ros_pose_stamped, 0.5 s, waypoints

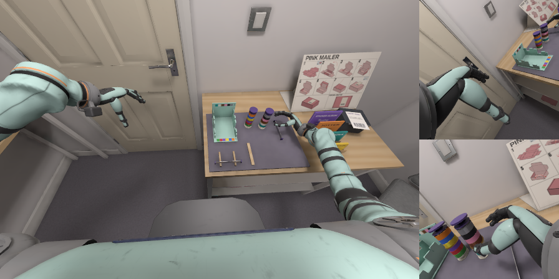R 539 -374 889, 33 89 -32, 94 -35 0, 55, tips 13 6 104, 20 73 105, 6 73 105. L 424 220 1098, 3 -19 -98, -93 36 -10, 81, tips 13 10 103, 18 -89 104, 3 -90 105. Base. Camera 93 -4 1433, 53 -3 -84, -6 -100 0
right_pose: {position: {x: 0.5389, y: -0.3740, z: 0.8894}, orientation: {x: -0.668, y: -0.463, z: -0.479, w: 0.332}}
right_gripper: {position: 0.0547}
right_thumb: {thumb_x: 0.0128, thumb_y: 0.0056, thumb_z: 0.1039}
right_index: {index_x: 0.0202, index_y: 0.0728, index_z: 0.1053}
right_middle: {middle_x: 0.0056, middle_y: 0.0730, middle_z: 0.1053}
left_pose: {position: {x: 0.4242, y: 0.2198, z: 1.0983}, orientation: {x: 0.559, y: -0.823, z: 0.087, w: 0.042}}
left_gripper: {position: 0.0806}
left_thumb: {thumb_x: 0.0128, thumb_y: 0.0103, thumb_z: 0.1033}
left_index: {index_x: 0.0178, index_y: -0.0890, index_z: 0.1043}
left_middle: {middle_x: 0.0034, middle_y: -0.0895, middle_z: 0.1052}
base: {forward: 0.0000, left: 0.0000, turn_left: 0.000}

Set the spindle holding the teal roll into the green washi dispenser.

right_pose: {position: {x: 0.5532, y: -0.3333, z: 0.8738}, orientation: {x: -0.670, y: -0.463, z: -0.476, w: 0.331}}
right_gripper: {position: 0.0548}
right_thumb: {thumb_x: 0.0128, thumb_y: 0.0053, thumb_z: 0.1039}
right_index: {index_x: 0.0202, index_y: 0.0731, index_z: 0.1052}
left_pose: {position: {x: 0.4243, y: 0.2199, z: 1.0982}, orientation: {x: 0.559, y: -0.823, z: 0.087, w: 0.042}}
base: {forward: -0.0001, left: -0.0001, turn_left: 0.000}
